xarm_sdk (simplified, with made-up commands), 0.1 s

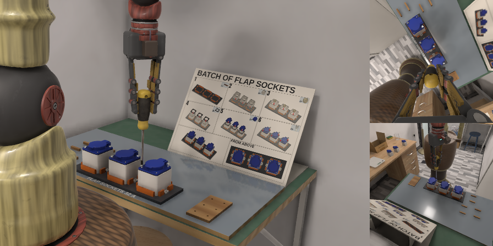R 507 168 254, 0 0 -100, 87 -49 0, 31. Camera -309 -507 559, 79 53 -31, 57 -82 5
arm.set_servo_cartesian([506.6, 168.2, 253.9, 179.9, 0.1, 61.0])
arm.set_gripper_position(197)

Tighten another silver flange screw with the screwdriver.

arm.set_servo_cartesian([507.0, 167.9, 257.6, 180.0, 0.2, 67.2])
arm.set_gripper_position(139)
